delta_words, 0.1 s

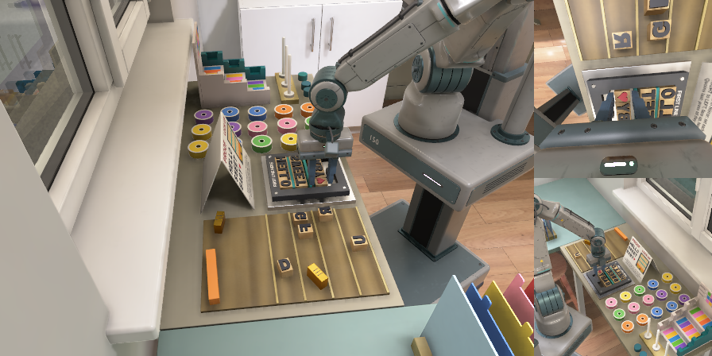R 110 597 690, -1 100 0, -100 -1 -10, 31. Base. Camera 633, -1 65 76, 100 2 0

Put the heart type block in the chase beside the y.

R right 1 up 3 tipaway 0 B500500500
